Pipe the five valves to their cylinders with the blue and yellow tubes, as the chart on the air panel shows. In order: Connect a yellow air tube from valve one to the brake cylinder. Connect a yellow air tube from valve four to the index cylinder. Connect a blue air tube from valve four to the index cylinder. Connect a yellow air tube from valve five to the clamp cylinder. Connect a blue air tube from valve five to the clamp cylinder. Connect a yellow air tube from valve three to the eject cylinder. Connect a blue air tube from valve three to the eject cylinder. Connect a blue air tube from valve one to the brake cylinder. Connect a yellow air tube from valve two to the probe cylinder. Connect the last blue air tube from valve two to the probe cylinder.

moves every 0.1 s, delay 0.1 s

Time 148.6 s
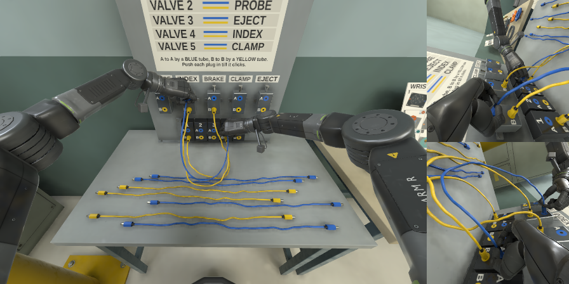C542 R516617395478578559403479492000t520534606i519554607m506544572r490540564l479539558e580552308 L475576397520579557402521506000t519463605i519445607m507457572r490460564l479461558e409550304 E500538

R505500515m500500497r500500497l501500497 L496502514t502479487i505520486m500500497r500500497
R505501517m500500497r500500497l501501497 L496501516m500500497r500500497l501500498
R505501516t500523484m500500497r500500497 L497501515m500500497r500500497l500500498
Ri504480486m500500497r500500497l500500498 Lm500500497r500500497l500500498
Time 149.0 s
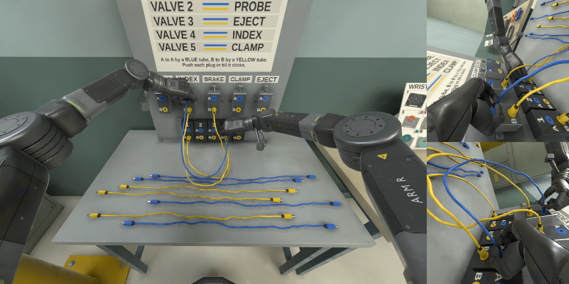C542 R516617397478578559403479491000t522535607i520554606m506544568r490540561l479540555e577554310 L475577399521579557402521506000t519462604i519446606m507457569r490460561l479461555e413551307 E500538

R506502515m500500497r500500497l500500498
Lm500500497r500499497l500499498
Rm500500497r500501498l500501498
Lm500500497l500499498
hold
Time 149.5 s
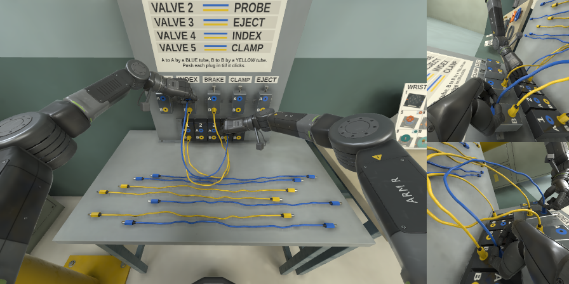C541 R516617398478578559403479491000t522535606i520554606m506544564r491541557l479540552e576555311 L475577400521579557402521507000t519462604i519446606m507457564r490459557l479460552e414552308 E500538

R506502513t499520487i503483489 L496500512500498500500t501484491i503517490m500499500r500499500
R506502509t498510494i501494496m500500504r500499502l500500502 L496500508t500494497i501506496m500500504r500501502l500500503
R506502505t496498500i499508501m500500506r500499506l500499505 L496500505t499506502i499493501m499499508r500501506l501501507
R506501500t495493500i498512502m500500506 L496500501t498510504i498488502m499499508l500501506
R505497495t495491501i498513503m500500506 L496496496t498512505i498487503m500499504
